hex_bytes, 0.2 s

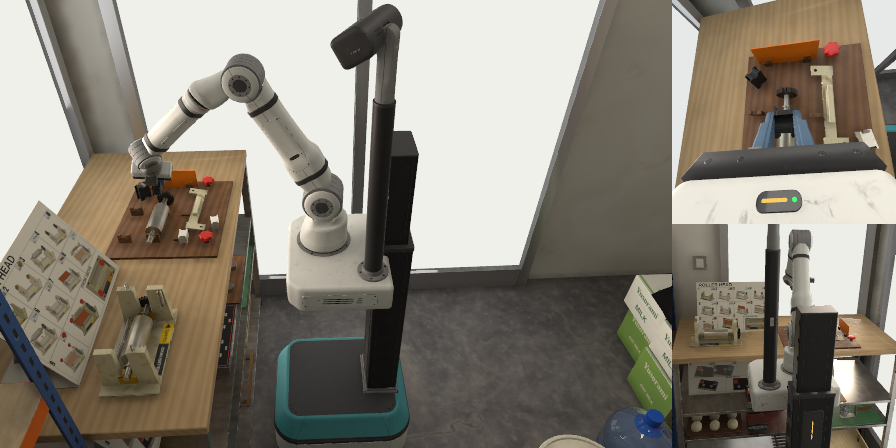R -561 924 1382, -17 79 59, 98 13 11, 24. Base. Camera 1099, 0 62 78, 100 -1 0

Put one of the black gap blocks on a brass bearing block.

62A7BF5C499D7FF6C6FF5800800800
